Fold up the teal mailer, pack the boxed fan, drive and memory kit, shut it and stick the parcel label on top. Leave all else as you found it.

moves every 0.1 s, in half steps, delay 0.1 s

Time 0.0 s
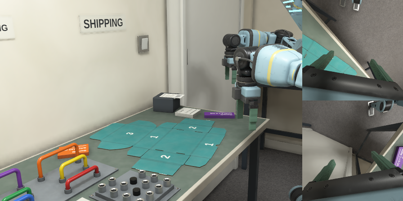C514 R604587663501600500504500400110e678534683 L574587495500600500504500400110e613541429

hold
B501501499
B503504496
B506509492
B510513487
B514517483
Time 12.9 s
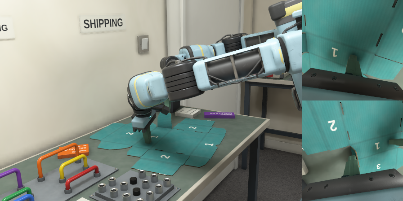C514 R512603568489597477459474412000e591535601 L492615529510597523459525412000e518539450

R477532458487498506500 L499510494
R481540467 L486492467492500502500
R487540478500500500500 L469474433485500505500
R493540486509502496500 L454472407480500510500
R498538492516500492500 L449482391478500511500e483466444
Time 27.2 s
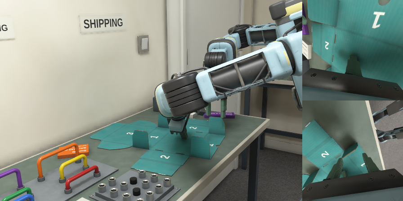C514 R560596545501600496579497439073e599521611 L528614537521586546464550422000e517545438

R504496513510448502500e494486496
R500498504
R500502500500498500500
hold
R499506503
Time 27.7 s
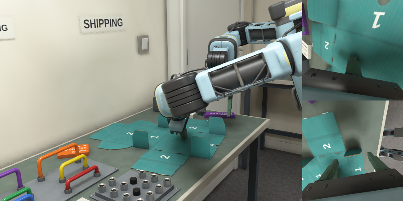C514 R561595546500600500591500458088e599519611 L528614537521586546464550422000e517545438

R499528503500502500500
R496554502
R496566502500502500500
R496564502500502500500
R496546502
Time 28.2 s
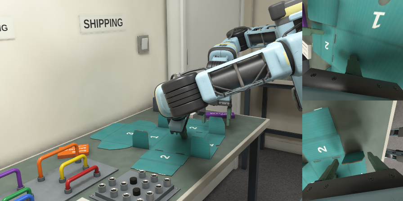C514 R561610546500600500590500457088e598527609 L528614537521586546464550422000e517545438

R496522502
R491486504
R482458509
R473450513e496464502
R467456519 L501514497498500501500
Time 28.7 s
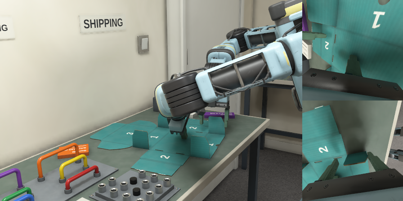C514 R557603548500600500590500457089e598525609 L527614537521586546464550422000e517545438

R459464520
R452470524
R444480527
R443492530
R442504531
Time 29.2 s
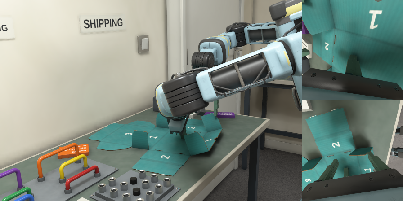C514 R546595553502600499590498457089e596520608 L527614537520586546464550422000e517545438

R442514531
R443528530e484508486
R451534526
R469530519
R486518512
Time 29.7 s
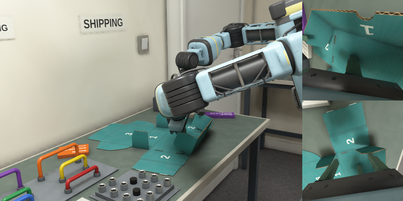C514 R533597559502600499590498457088e592521605 L527614537520586546464551422000e517545438

R495488507
R487464509
R452470519
R420498532
R407516537e457514454
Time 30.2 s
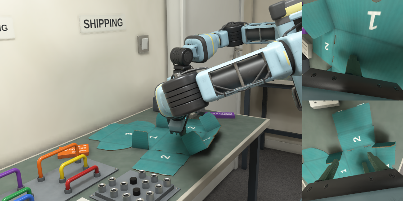C514 R523593564501600500590500457088e588520601 L527614537520586546464550422000e517545438

R411516537e455514449
R444510523e472510465
hold
hold
hold
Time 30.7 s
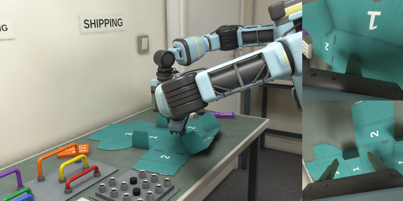C514 R511595569500600501590500457088e582522594 L527614537520586546464550422000e517545438

R495530503
R492558502500498500500
R493572499500496500500
R494564501498496501500
R496546500
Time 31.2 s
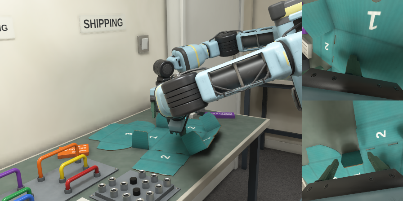C514 R510608569500600500591500459088e581530590 L527614537520586546464550422000e517545438

R500522500
R509486496
R518458491e510466524
R524448490
R530458488502500499495
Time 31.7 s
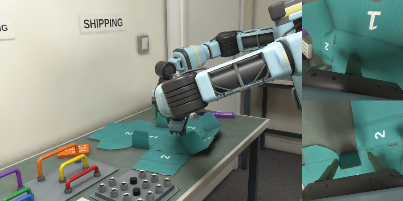C514 R513604567499600500591501459089e583526594 L527614537521586546464550422000e517545438

R533468486
R535476485498498496482
R535486485
R539498483498500496480
R540508482
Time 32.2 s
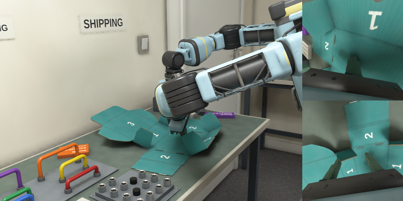C514 R521595563497600501591503459054e587521600 L528614537521586546463550422000e517545438

R541518484498500492476
R541532484498500492500e508508507
R539542485499500494483
R528544493
R513540500 L500506496
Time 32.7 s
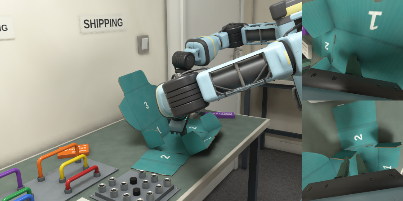C514 R530597559498600501591502459021e590521603 L528614537521586546463550422000e517545438

L495472480492498502500
L492432461487498504500
R497520504498500496500 L492408453484498508500e476426469
L505416437481500507500e481426467
L522446418476500510500
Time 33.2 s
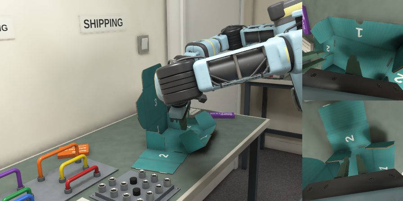C514 R530600560499600500591501459022e590523603 L528596524515593534462538416000e513532431

L537474404469500513500
R501508502499500498497 L545490396465500515500
L544490394467500514500
L546490393469500513500e498466479
R500506500 L542490399470500512500
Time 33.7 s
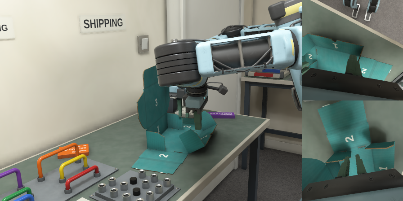C514 R530600560500600500591500459019e590523603 L539593499503600509459509409000e512522423

L525494437479500508500
L509500478
L503502496
hold
hold
hold
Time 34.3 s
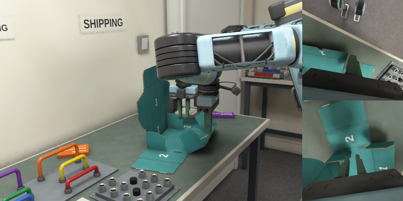C514 R530600560500600500591500459019e590523603 L542592491500600500459500409000e512520423

R502510499 L497536517500496500500
R503512501 L495566531500492500500
R504514500 L496558524500494500500
R504514500 L494528510
L479494508
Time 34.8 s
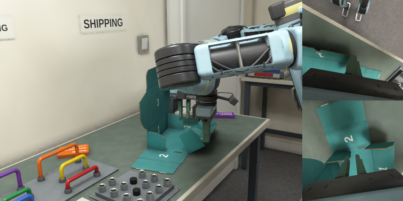C514 R531601559499600500591501459019e590523603 L541602496500600500462500407000e512527428

L462470514e497474499
L450468520e497472504
L445478525e498482505
L443490524
L441500525
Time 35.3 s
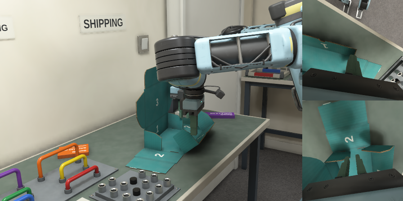C514 R531601559499600500591501459020e590523603 L527595502500600500462500407000e512522428

L440516523
L445528520
L466530512
L488524503
L499520498
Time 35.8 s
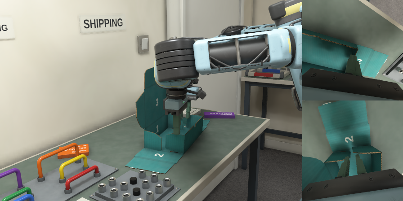C514 R531601559499600500591501459020e590523603 L517598506499600500462500407000e512524431

hold
hold
hold
R491502513501486497500
R483494524501474497522
R493494517499480498500
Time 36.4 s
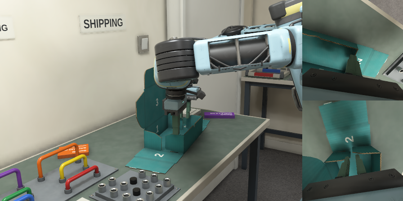C514 R529600561500600501595500468019e590523603 L517598506499600500463500407000e512524432

R511502504500492500540
R513514498499500498533
R509526496498500496511 L496516491
L471504468497502499500
L441490440497504499500e499482443
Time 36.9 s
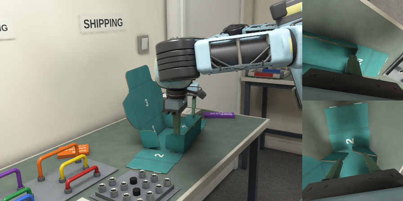C514 R531599561499600500596501472055e592522604 L516598505499600500462500407000e512523429

L419486426500506500500e501480430
L413498422500508500500e506490430
L417522418500506500500e510506435
L426542416500504500500e513514440
L434556415e514520446
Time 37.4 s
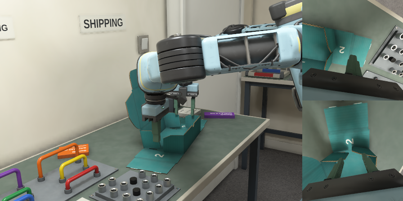C514 R531599561499600500596501472056e592522604 L494600481500600500457500410000e514522411

L442560419e512522456
L465538451
hold
hold
L499502503
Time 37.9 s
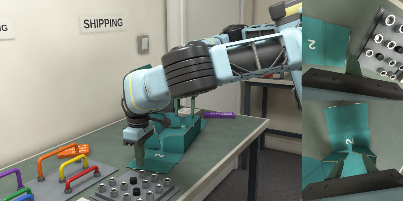C514 R531599561499600500596501472056e592522604 L486608470500600500457500410000e516525405

hold
hold
L497502504
L497504504
hold
hold
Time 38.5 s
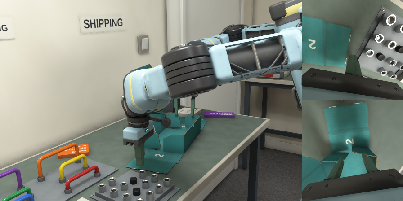C514 R531599561499600500596501472056e592522604 L486609470499600500457500410000e516526405

hold
R500520500497500495500
R502518499497498490496
R502518499496496487500
R502518499494496483492
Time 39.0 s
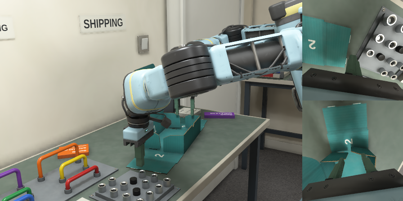C514 R531599561505600499596495474051e590523603 L486609470499600500457500410000e516526405

R504520500495498480500e480510478
R504518498494498478500
hold
R500516500497498495500
hold
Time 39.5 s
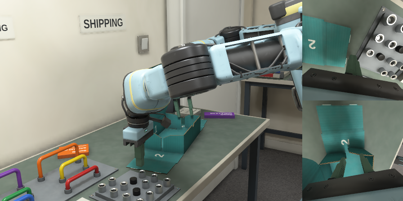C514 R532600561518598495595481476043e587524599 L486609470499600500457500410000e516525405

R501516502
L500504500
L505520497500494500500
L511536495500490500500
L508538498500492500500
L503530501
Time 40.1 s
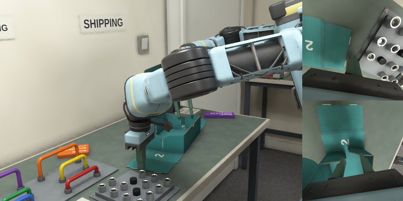C514 R532600561518598495595481476043e587524599 L488614469499600500461500408000e516528405

L500520504
L502512508
L504512513
L507512519
L508510521
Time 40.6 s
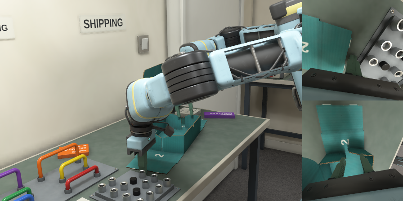C514 R532600560518598495595481476043e587524599 L488616469499600499462498407000e516529406

L509508522
L507500519
L505492515
L502478508502500499500
L503464510504500498500
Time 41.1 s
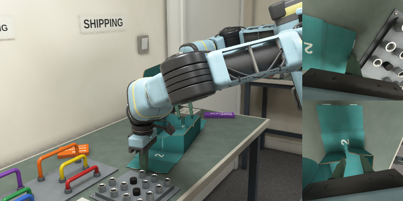C514 R532600561519598495595481476043e587524599 L489615472499600499462499408000e515529407

L503458512507500496500
L505456515514500493500e502480481
L510458524531500487500
L513466536548502479500
L518478547557502475500
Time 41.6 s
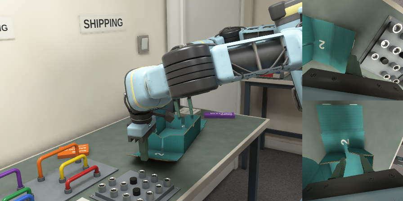C514 R532600561518598495595481476043e587524599 L490604475506599516462517409000e518526399

L521492552557500476500
L521504552538500486500
L521510552
L520488555498500501500e485490534
L523470556491498504500e480474541
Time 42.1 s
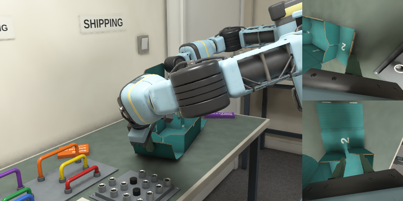C514 R532600561518598495595481476043e587524599 L496602489518588544466548419000e518531399

L522462558486496516500
L521464561485492528500
L519472562483490537500
L517484556480490541512
L513494549479492544500
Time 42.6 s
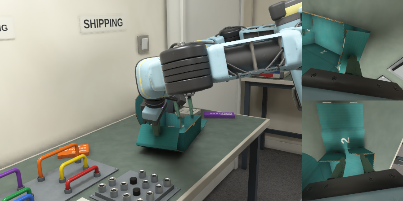C514 R532600561518598495595482476043e587524599 L501594503495595532463528411000e513522414

L509500540479494544540
L506506535484496541500
L502512530491498540540e499498567
L492522520501498538528e501510544
L486526512510498533515
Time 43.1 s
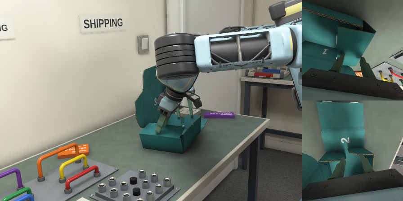C514 R532600561518598495595481476043e587524599 L503595513457588518461500408061e512521432

L489532501507500519500
L495534498503500505496
L495538498
L495540498496500500483
L494544496
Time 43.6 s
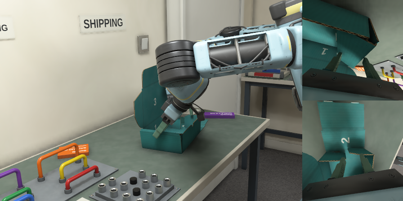C514 R532600561518598495595482476043e587524599 L502600515447581525460503408052e512527432

L489552483492496497484
L488558479e503520505
L485564474489496496479e503520505
L482562469
L482560464484494499462
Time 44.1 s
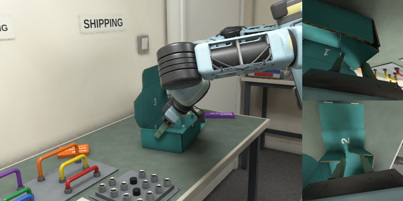C514 R532600561517598495595482476043e587524599 L502601515447579529459506409046e512527431

L482558462
L482556462
L482552462
L482548462
hold
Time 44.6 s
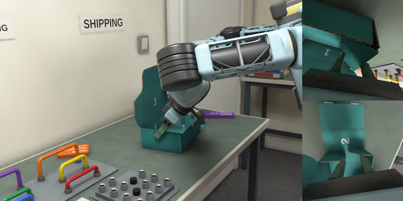C514 R532600561518598495595481476044e587524599 L502602514447580529459506409043e512528430

L484542472
hold
hold
L484540472
L484536472
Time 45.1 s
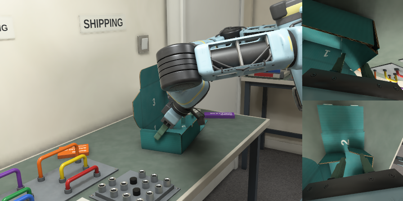C514 R532600561518598495595481476044e587524599 L502602514447580528459505409043e512528430

L484532472
L484532472486494498500
hold
hold
hold
